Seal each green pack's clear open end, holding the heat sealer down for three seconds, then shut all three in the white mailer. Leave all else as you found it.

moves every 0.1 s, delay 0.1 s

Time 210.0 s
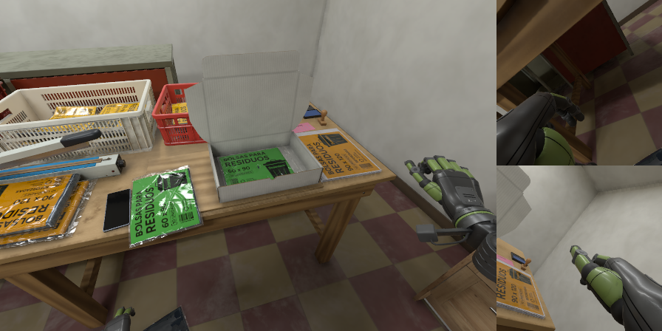C540 R607597342512568572511427567000t564596580i523580605m504584611r487578606l469568591e635568225 L411708292489597523550526417060t515491624i524416625m506416625r490459566l479461560e418619203 E510540

L496517495494497497500
L497509497496498499500
hold
hold
hold
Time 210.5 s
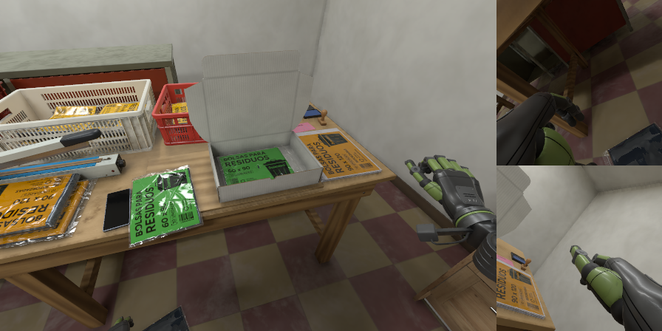C540 R607596342512568572511427567000t564596580i523580605m504584611r487578606l469568591e635568225 L408716289492599511556514418060t515491624i524416625m506416625r490459566l479461560e417621208 E510540

hold
hold
L501500501
hold
hold
L500500501
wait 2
R500502501 L499502500
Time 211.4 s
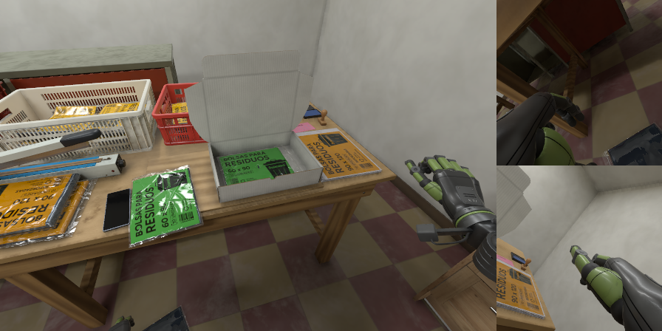C540 R607596342512568572511427567000t564596580i523580605m504584611r487578606l469568591e635568225 L409716289491599511556514418060t515491624i524416625m506416625r490459566l479461560e417621208 E510540

R500505501e500506500 L499506500e498505501
R499509500e500510500 L500510500e498510500
R499513500e500514500 L500513500e499513499
R500515501e500516500 L500516500e499516499
R499519501e500520500 L499519500e499519499
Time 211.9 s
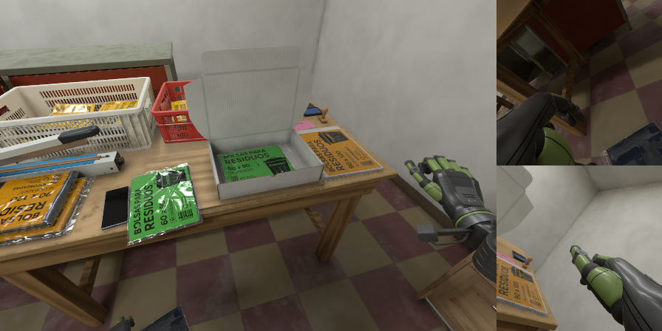C540 R607597342512568572511427567000t564596580i523580605m504584611r487578606l469568591e635568225 L409717289492599511556514418060t515491624i524416625m506416625r490459566l479461560e417621208 E510540

R499522501e500522500 L499522501e501521500
R499525500e500522500 L500525501e503522501
R500525501e500522500 L500525501e503523502
R500523501e500522500 L500522500e501521500
R500521501e500521500 L500520500e500520499
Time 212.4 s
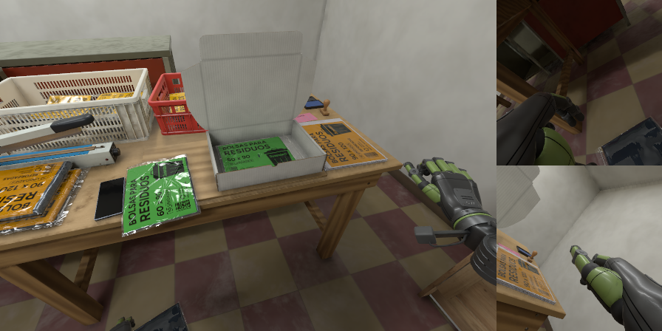C540 R607598342512568572511427567000t564596580i523580605m504584611r487578606l469568591e635569225 L409718289491599511556514418060t515491624i524416625m506416625r490459566l479461560e418622209 E510540

R500519501e500520500 L500520500e500520499
R500519501e500520500 L500520501e500520500
R500519500e500520500 L500519501e499519500
R499520501e500520500 L500520501e500520500
R499519501e500520500 L499520500e500520499
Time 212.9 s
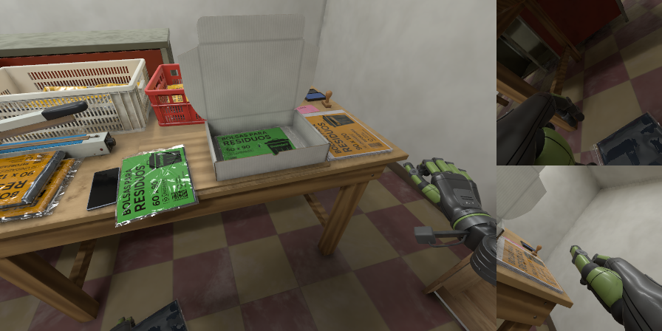C540 R607598342512568572511427567000t564596580i523580605m504584611r487578606l469568591e635569225 L409718289491599511556514418060t515491624i524416625m506416625r490459566l479461560e418622209 E510540

R500520501e500521500 L500521500e500520500
R500521501e500520500 L500520500e500520500
R500520501e500520500 L500519501e500520500
R500518501e500520500 L500519501e499520499
R499520501e500521500 L500521500e500521500
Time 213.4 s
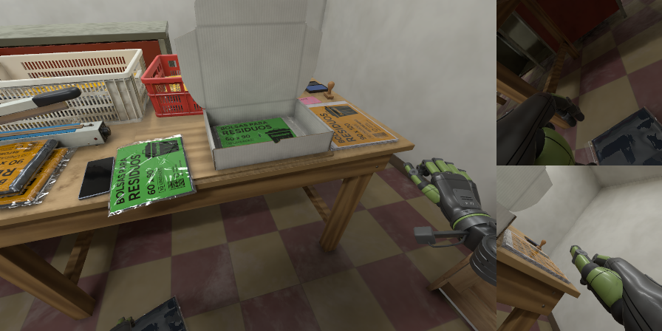C540 R607598342512568572511427567000t564596580i523580605m504584611r487578606l469568591e635569225 L409718289491599512556514418060t515491624i524416625m506416625r490459566l479461560e418622209 E510540

R499520501e500521500 L500521500e500521500
R500520501e500520500 L500519501e499520499
R500521501e500521500 L499521501e499521500
R500523501e500522500 L499523500e501522500
R499522501e500522500 L500521500e500521500
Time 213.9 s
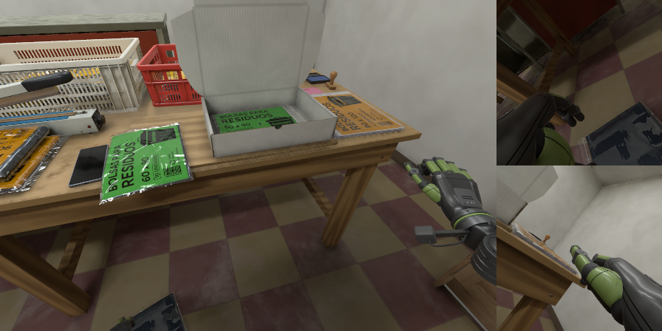C540 R607598342512568572511427567000t564596580i523580605m504584611r487578606l469568591e635569225 L409718289492599511556514418060t515491624i524416625m506416625r490459566l479461560e417622209 E510540

R499521501e500521500 L500520500e500520500
R499520501e500520500 L500520501e500520500
R500519501e500520500 L500521501e500521500
R500520501e500520499 L500521500e500521499
R500521500e500521499 L500521500e500520499
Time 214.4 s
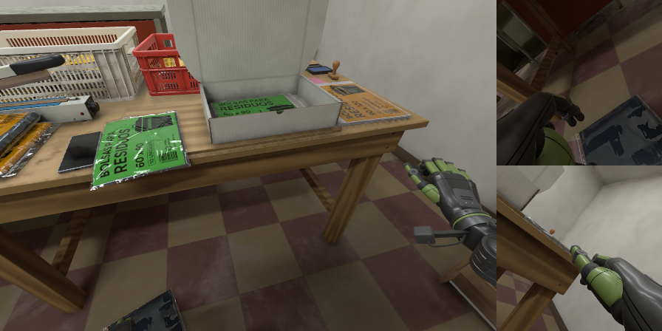C540 R607598342512568572511427567000t564596580i523580605m504584611r487578606l469568591e635569225 L409718290492599512556514418060t515491624i524416625m506416625r490459566l479461560e418622209 E510540

R500520500e500520499 L500520500e500520499
R500521501e500521500 L500521501e500521500
R500520501e500521500 L500521500e500520500
R499521501e500520500 L500520500e500520500
R499519501e500519500 L500519500e499519499
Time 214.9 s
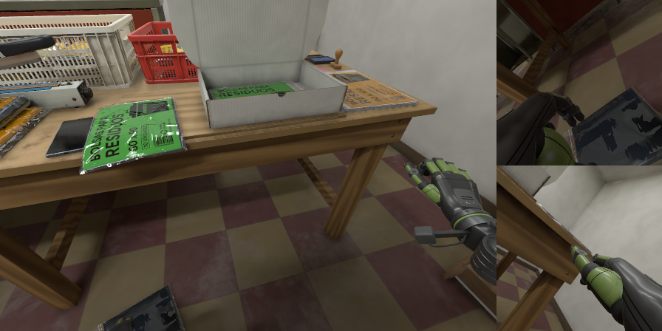C540 R607598342512568572511427567000t564596580i523580605m504584611r487578606l469568591e635569225 L409718290492599512556514418060t515491624i524416625m506416625r490459566l479461560e418622209 E510540

R500519501e500520500 L500520500e500520499
R500520501e500520499 L500520500e499520499
R500519501e500520500 L500518501e498519499
R500516500e500519499 L500516501e497518498
R499513500e500516499 L499513500e497516497
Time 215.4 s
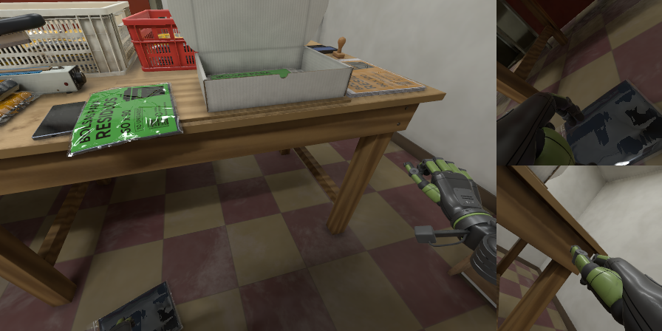C540 R607598342512568572511427567000t564596580i523580605m504584611r487578606l469568591e635569225 L409718290492599512556514418060t515491624i524416625m506416625r490459566l479461560e417622209 E510540

R499509501e500511500 L499509500e498510498
R500505501e500506500 L500506500e500505499
R500503501
hold
hold
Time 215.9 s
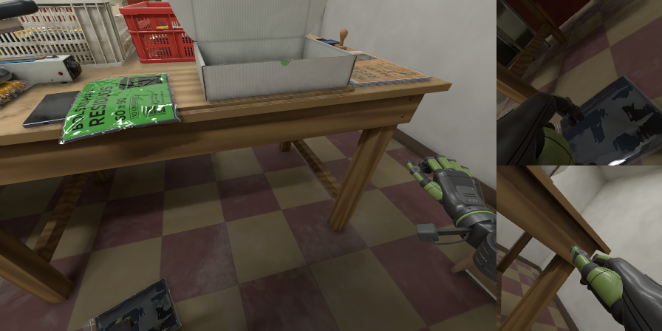C540 R607596342512568572511427567000t564596580i523580605m504584611r487578606l469568591e635568225 L409716290491599511556514418060t515491624i524416625m506416625r490459566l479461560e417621209 E510540

L500505500500501499500
L499510501499501499500
L499516501498500498500
L500522502497500498500
L499527501497500498500
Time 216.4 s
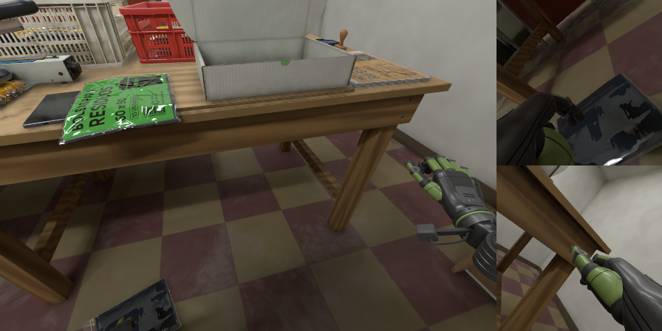C540 R607597342512568572511427567000t564596580i523580605m504584611r487578606l469568591e635568225 L409720290493599510555512418060t515491624i524416625m506416625r490459566l479461560e417623211 E510540

L499529502497501498500
L499527501497501498500
L499524501
L500520501499500499500
L502517500
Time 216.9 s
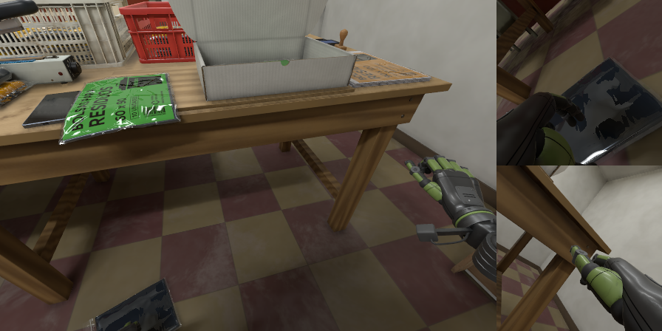C540 R607597342512568572511427567000t564596580i523580605m504584611r487578606l469568591e635568225 L408735290496600506555507417060t515491624i524416625m506416625r490459566l479461560e423629221 E510540

L500512500
L501508500
hold
hold
hold
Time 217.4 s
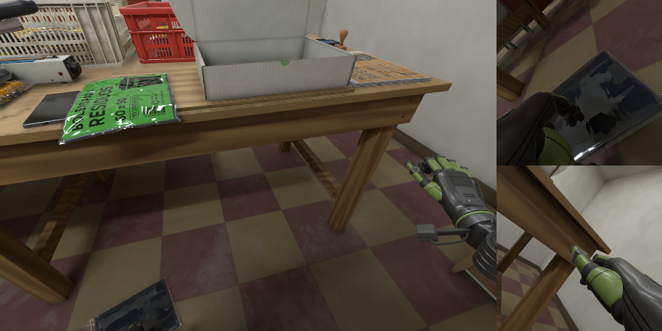C540 R607597342512568572511427567000t564596580i523580605m504584611r487578606l469568591e635568225 L408740290497600505555506417060t515491624i524416625m506416625r490459566l479461560e427631226 E510540

hold
hold
L500502500
L500504500
L500505500
L500505500
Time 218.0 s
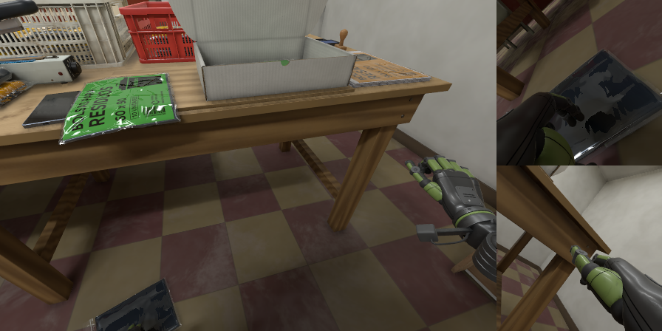C540 R607597342512568572511427567000t564596580i523580605m504584611r487578606l469568591e635568225 L408742290497600505555506417060t515491624i524416625m506416625r490459566l479461560e428632227 E510540

L500505501
L500505501
L500506500
L500506500
L500506500
